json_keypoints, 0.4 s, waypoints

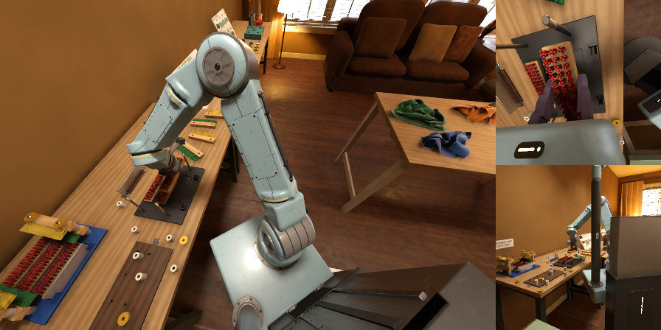R 457 215 927, 26 -21 -94, -64 -77 0, 33. Camera 4 150 1466, 52 -28 -81, -47 -88 0
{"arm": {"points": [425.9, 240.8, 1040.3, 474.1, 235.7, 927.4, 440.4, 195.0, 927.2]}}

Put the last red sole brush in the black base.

{"arm": {"points": [415.8, 240.6, 988.3, 453.4, 223.6, 875.2, 440.8, 208.1, 875.1]}}
